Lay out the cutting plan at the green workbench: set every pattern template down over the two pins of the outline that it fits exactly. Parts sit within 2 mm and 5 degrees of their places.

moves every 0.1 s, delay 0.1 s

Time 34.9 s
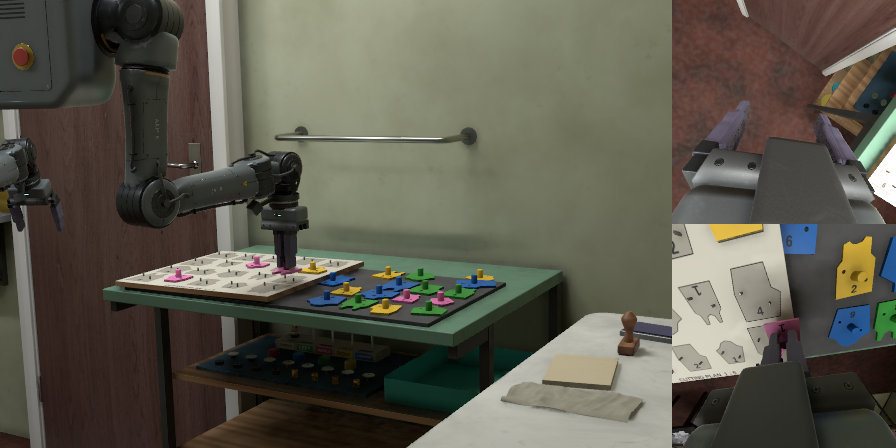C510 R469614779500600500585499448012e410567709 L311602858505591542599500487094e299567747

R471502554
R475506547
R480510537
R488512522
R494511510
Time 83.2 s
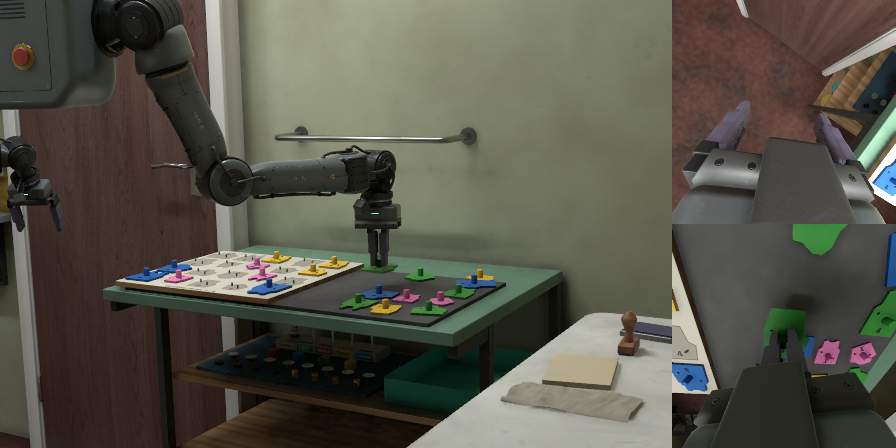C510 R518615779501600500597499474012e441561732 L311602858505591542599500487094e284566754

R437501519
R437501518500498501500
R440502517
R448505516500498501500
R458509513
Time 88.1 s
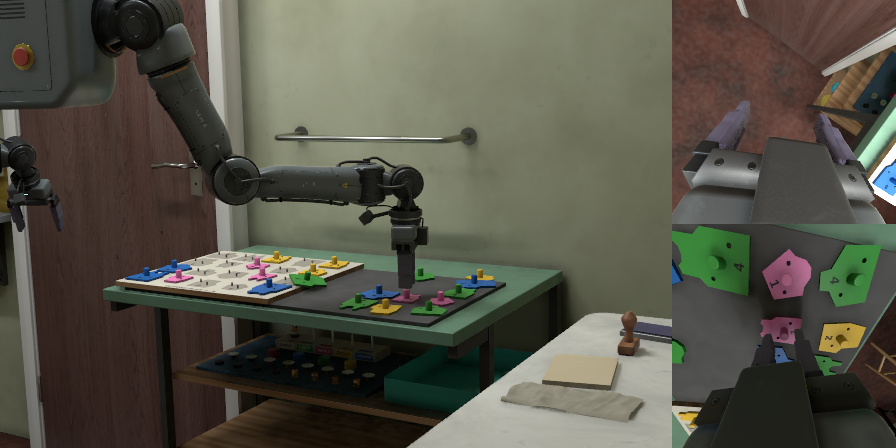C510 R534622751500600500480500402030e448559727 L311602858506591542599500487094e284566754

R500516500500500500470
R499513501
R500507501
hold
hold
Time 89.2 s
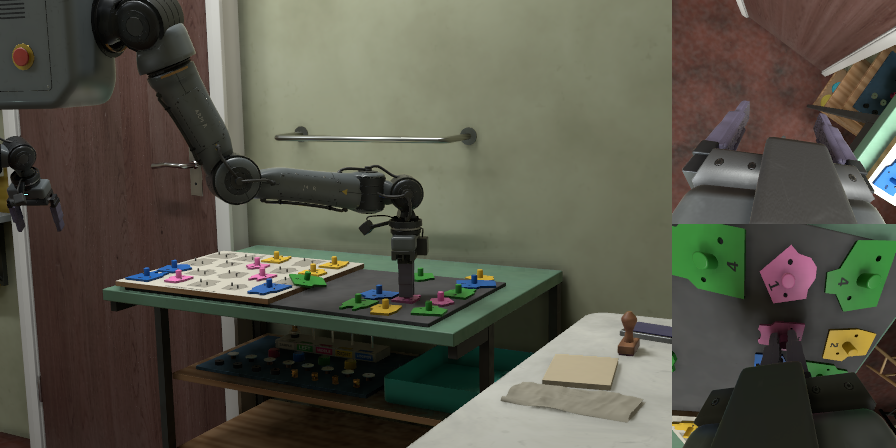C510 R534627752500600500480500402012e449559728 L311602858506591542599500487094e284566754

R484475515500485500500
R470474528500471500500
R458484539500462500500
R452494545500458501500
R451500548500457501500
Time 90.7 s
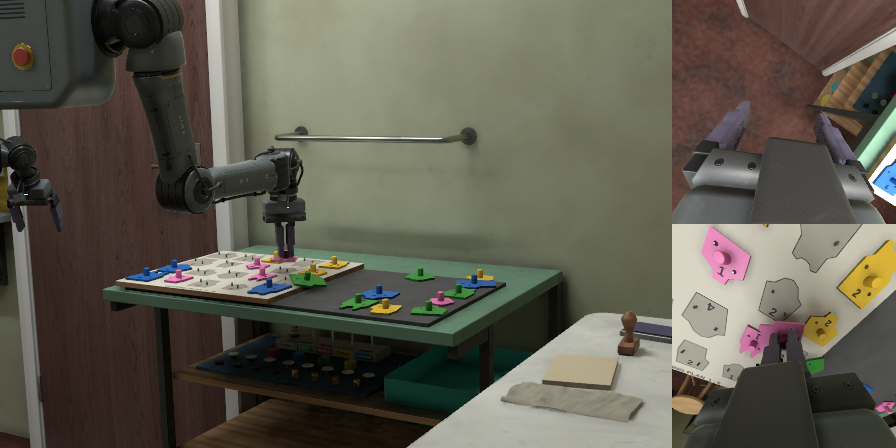C510 R465616816500600499595500530012e423564736 L311602858505591542599500487094e284566754

R451500547501458500500
R451500547500458500500
R453500545500460500500
R459504540501465501500
R467509532500471501500
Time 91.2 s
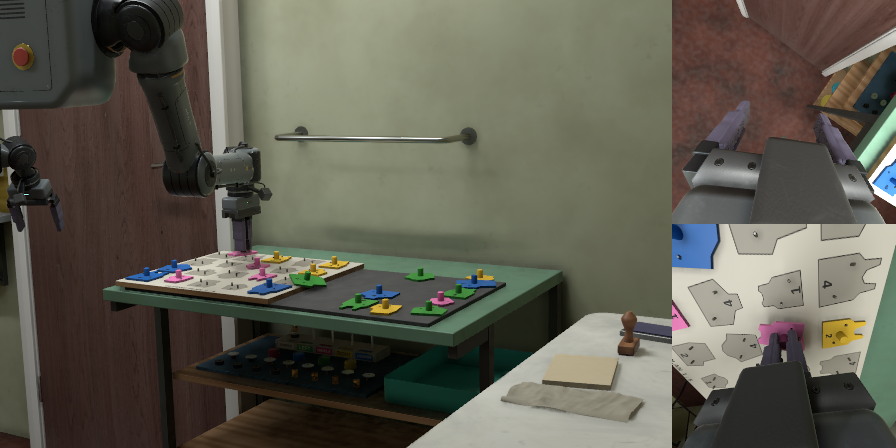C510 R438616840501600500546500589012e424558752 L311602858505590542599500487094e284566754

R480511519500481501500
R492511509501491500500
R498508502
R500503500500500500500
hold
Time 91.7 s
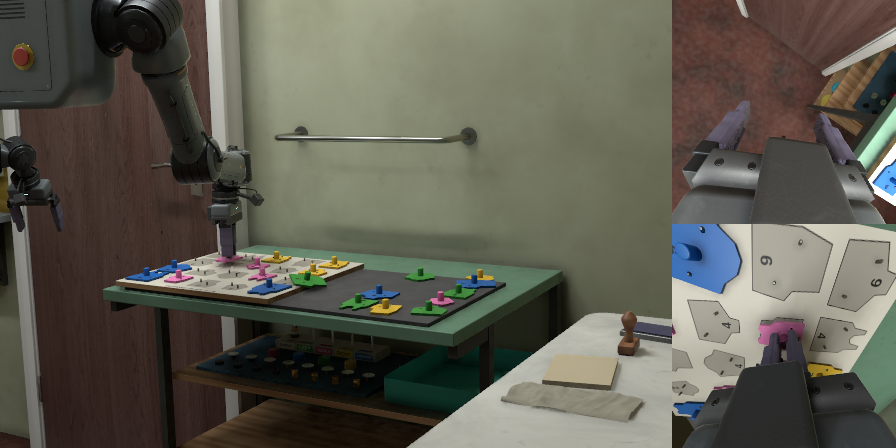C510 R430621848500600500523500597012e426553761 L311602858506591542599500487094e284566754

hold
hold
R501502500
R501504500
R500506500
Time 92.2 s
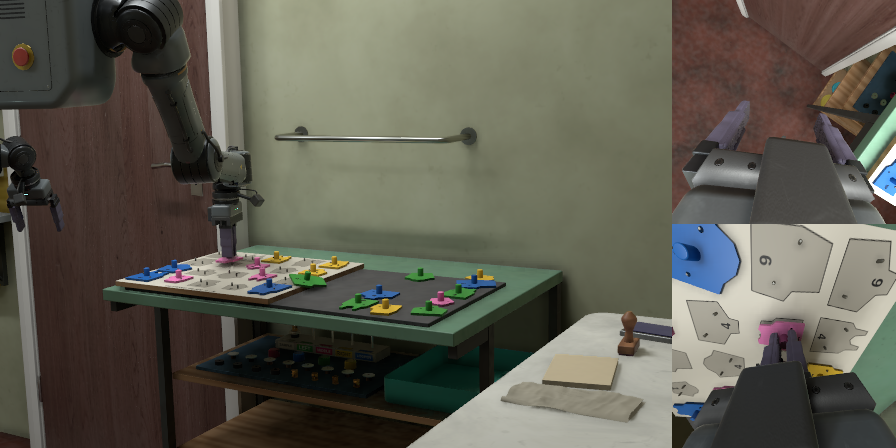C510 R431622848500600500523500597012e426553762 L311602858506591542599500487094e284566754

R500506500
R500505500
R500503500
hold
hold
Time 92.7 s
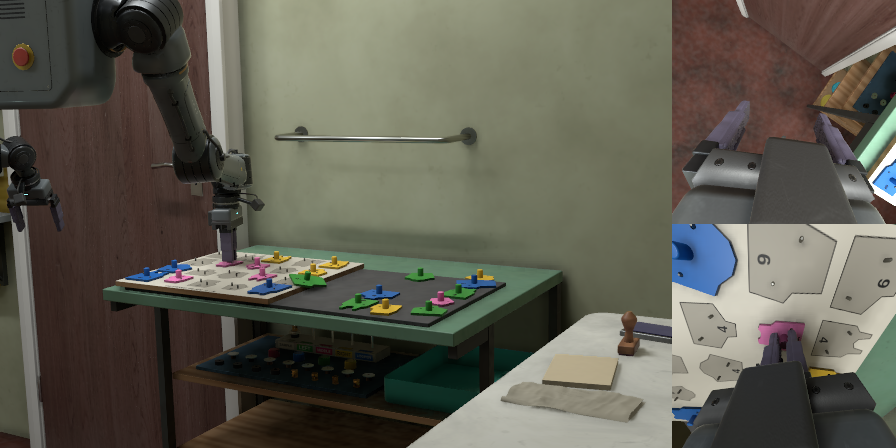C510 R431624848500600500523500597012e427552762 L311602858506591542599500487094e284566754

R500500500500500500518
hold
hold
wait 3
R500499499
R502493497500502500500
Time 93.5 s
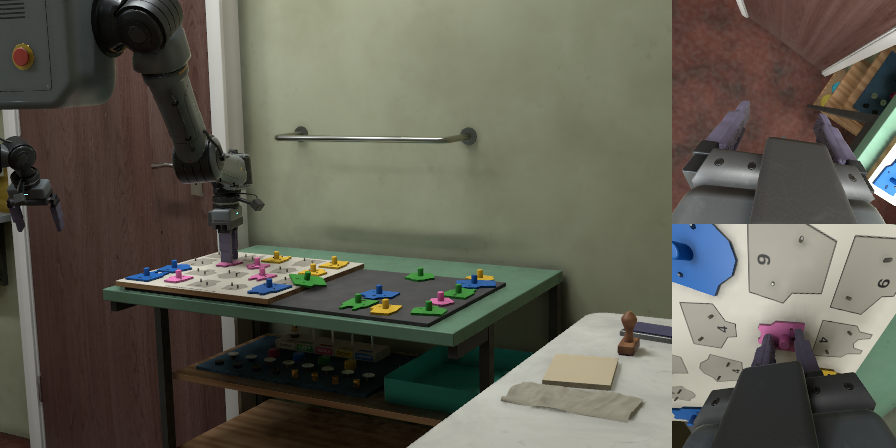C510 R431624848500600500523500597030e427552762 L311602858506591542599500487094e284566754

R506487492500505500500
R516485479500516500500
R527488464500527500500
R535494453500534500500
R538498450500537500500
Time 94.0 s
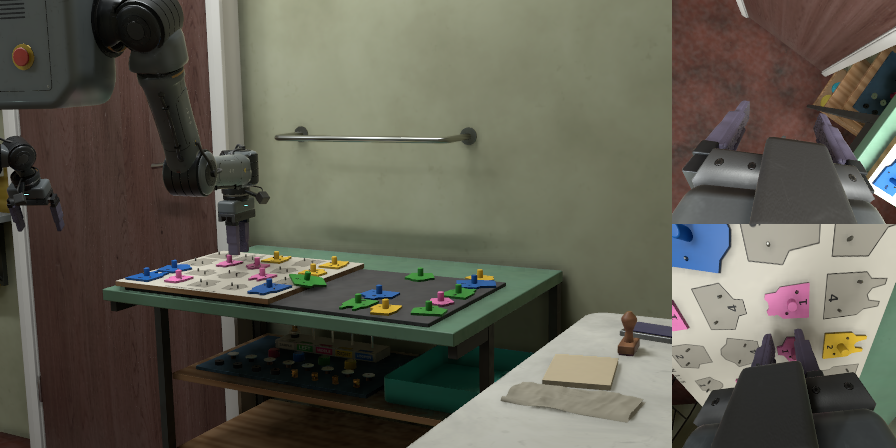C510 R439618836500600500550500587030e424558752 L311602858506591542599500487094e284566754

R538500449500537500500
R538501449499537500500
R538501450499537500500
R538500450500537500500
R538500450500536500500
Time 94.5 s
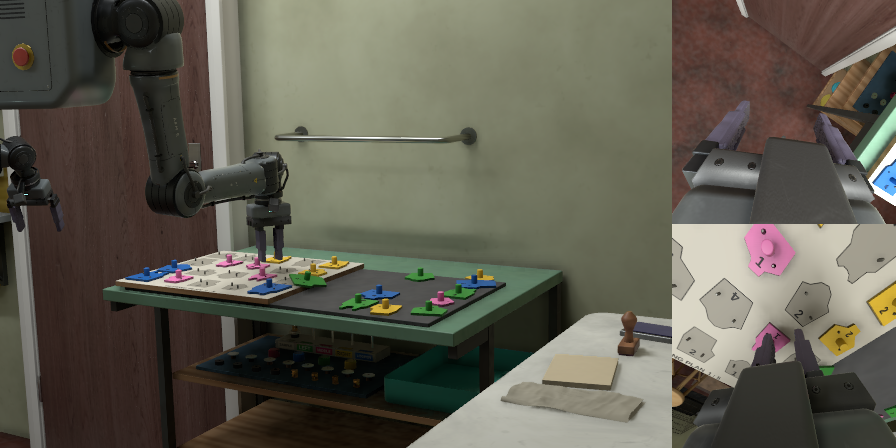C510 R461617809500600500594500533030e419566732 L311602858506591542599500487094e284566754

R538501450499536500500
R538500451499536500500
R538500450499536499500
R538500450500537499500
R538500450500537500500
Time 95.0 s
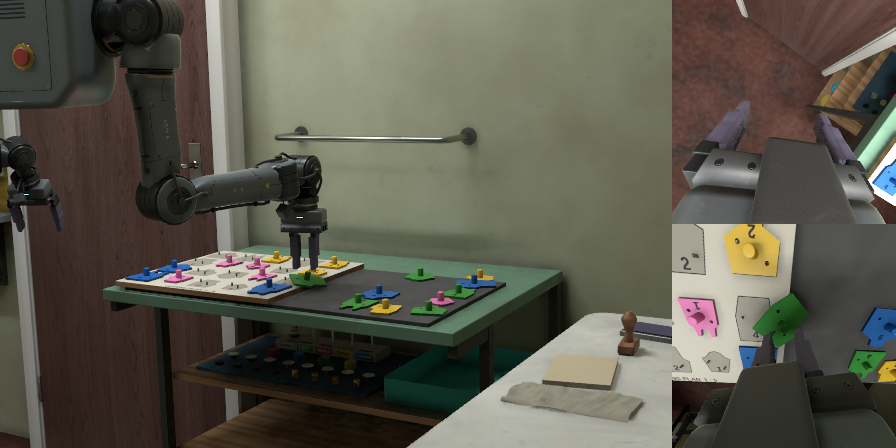C510 R482618782500600500594500465030e416567722 L311602858506591542599500487094e284566754

R538500451500536500500
R538500451499536500500
R538500450499536500500
R538500450499536500500
R537500451499536499500
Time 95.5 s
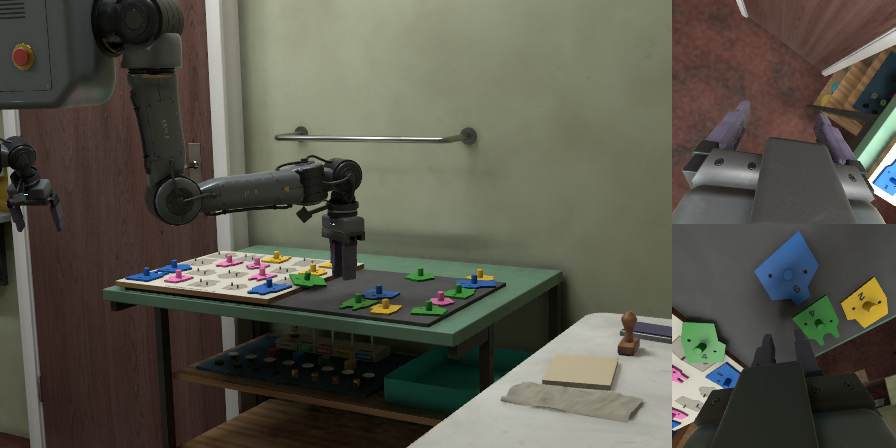C510 R504618755499600500549501413030e420567719 L311602858506591542599500487094e284566754

R536501452500536499500
R532503458500531500500
R526506466499525500500
R517509478499516499500
R508510489500508499500
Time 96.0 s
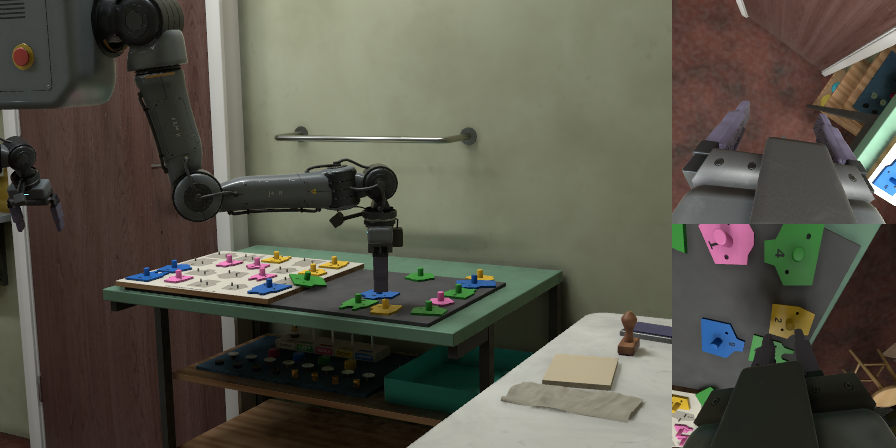C510 R521620733500600500493500400030e431566718 L311602858506591542599500487094e284566754

R502507497500503500500
hold
hold
hold
hold
hold
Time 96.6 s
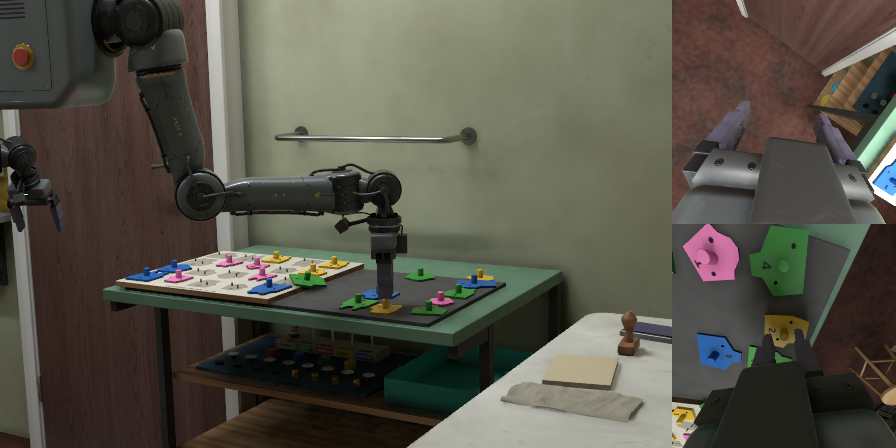C510 R522622731500600500489500401030e433565718 L311602858506591542599500487094e284566754

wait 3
R500508501
R500515501500500500470
R499513500
R500507500
hold
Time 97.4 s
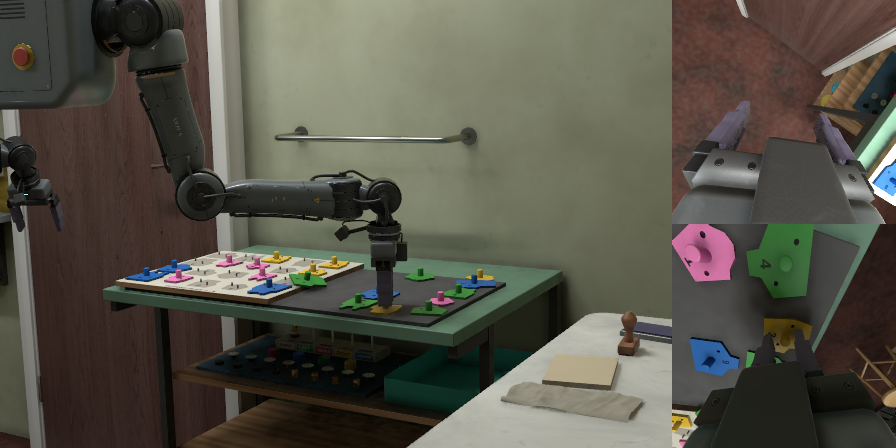C510 R522626731500600500489500401027e433565718 L311602858506591542599500487094e284566754

hold
hold
hold
hold
R499493500
R496484502500498500500
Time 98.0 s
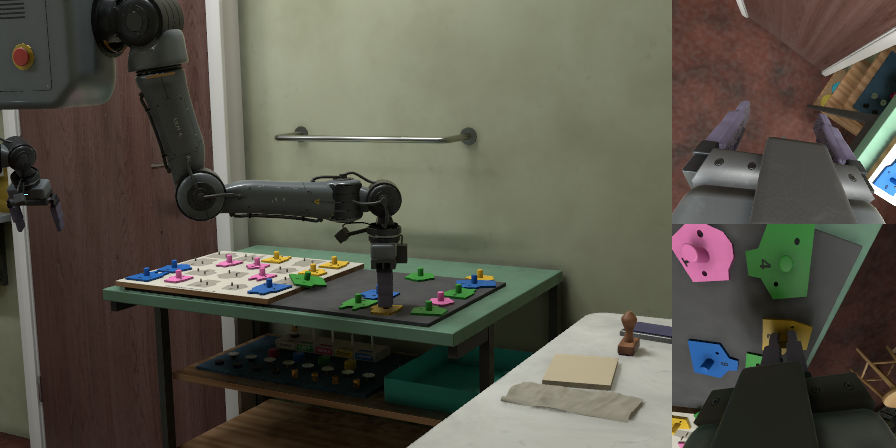C510 R522627731500600500489500401012e433565719 L311602858506591542599500487094e284566754

R486476510500487500500
R475474520500473500500
R463482528500465500500
R456493532500461501500
R453499534500459501500
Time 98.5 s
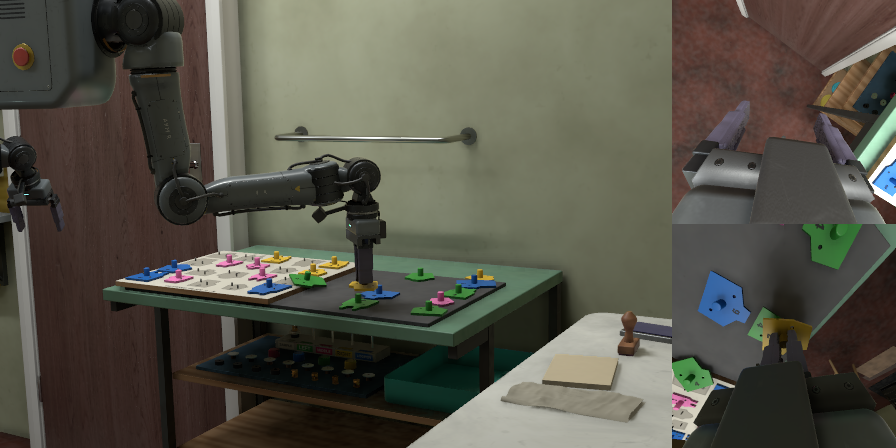C510 R509616741501600500530500405012e424567717 L311602858506591542599500487094e284566754

R454500534500459500500e466501502
R454500533500459500500e468499501
R453500533500459501500e471498498
R453500533501459501500
R453500532501459501500
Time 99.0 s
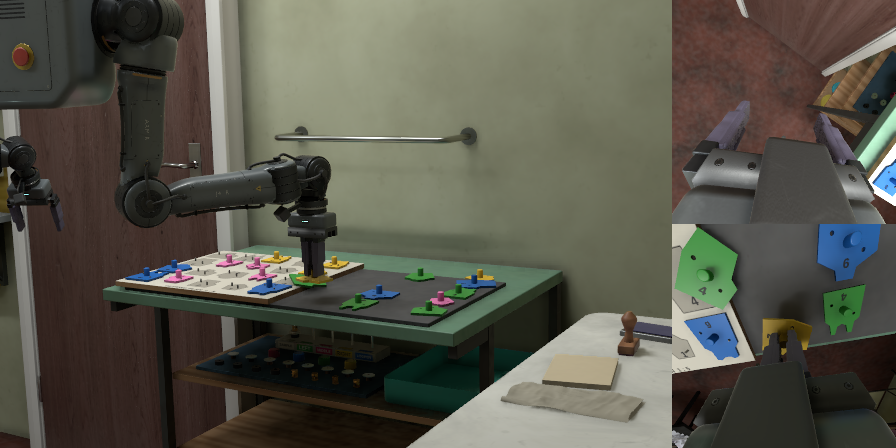C510 R483616758500600499589499454012e406567715 L311602858506591542599500487094e284566754

R452500532500459500500
R451501531500459500500
R452501530500459501500
R452500531500459501500
R451500531501459501500
